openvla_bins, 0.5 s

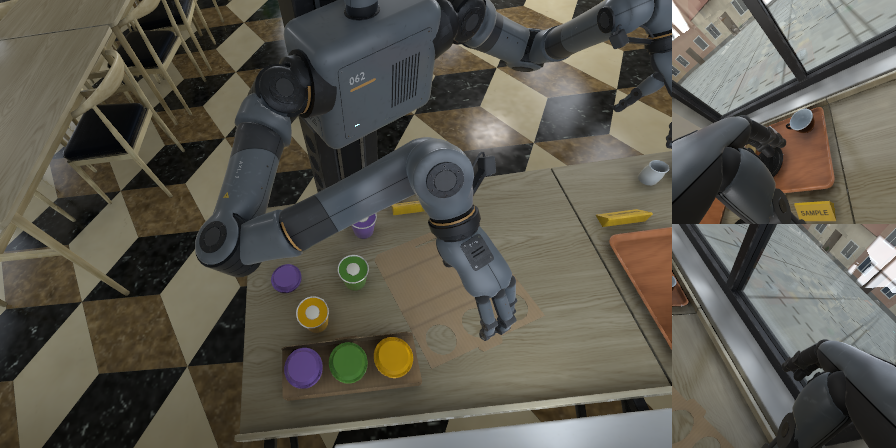R 217 103 563, 11 54 84, 51 69 -51, 96, tips 17 -13 122, 29 106 123, 6 107 125, -18 107 121. L 612 -200 706, 11 54 84, -51 -69 51, 96, tips 17 13 122, 29 -106 123, 6 -107 125, -18 -107 121. Base. Camera 881, -11 -54 -83

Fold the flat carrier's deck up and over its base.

128 128 128 128 128 128 255 128 128 128 128 128 128 128 128 128 128 128 128 128 128 128 128 128 128 255 128 128 128 128 128 128 128 128 128 128 128 128 145 128 127
